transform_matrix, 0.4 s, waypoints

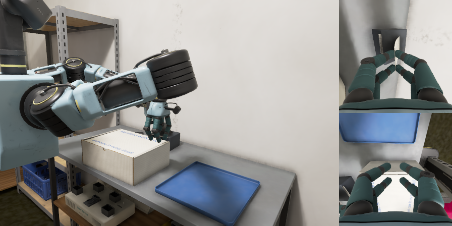R 423 -227 169, 0 0 -100, -100 -9 0, 17, tips 19 -17 131, 19 17 131, -19 17 131, -19 -17 131. L 642 -29 152, 63 10 -77, 76 12 64, 0, tips 19 5 130, 19 -7 129, -19 -6 130, -19 6 129. Base. Camera -147 -751 426, 75 62 -21, 64 -76 3
right matrix: 0.090 -0.996 -0.003 0.423 -0.996 -0.090 0.003 -0.227 -0.003 0.002 -1.000 0.169; gripper: 0.017; thumb: 0.019 -0.017 0.131; index: 0.019 0.017 0.131; middle: -0.019 0.017 0.131; ring: -0.019 -0.017 0.131
left matrix: -0.156 0.758 0.633 0.642 0.988 0.122 0.098 -0.029 -0.002 0.641 -0.768 0.152; gripper: 0.000; thumb: 0.019 0.005 0.130; index: 0.019 -0.007 0.129; middle: -0.019 -0.006 0.130; ring: -0.019 0.006 0.129
base: 0.000 0.000 0.000

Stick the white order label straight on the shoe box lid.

right matrix: 0.089 -0.996 -0.002 0.422 -0.996 -0.089 0.004 -0.227 -0.004 0.002 -1.000 0.169; gripper: 0.018; thumb: 0.019 -0.017 0.132; ring: -0.019 -0.018 0.131
left matrix: -0.140 0.729 0.670 0.586 0.990 0.104 0.093 -0.033 -0.002 0.676 -0.736 0.220; thumb: 0.019 -0.004 0.126; index: 0.019 0.004 0.125; middle: -0.019 0.007 0.123; ring: -0.019 -0.006 0.123
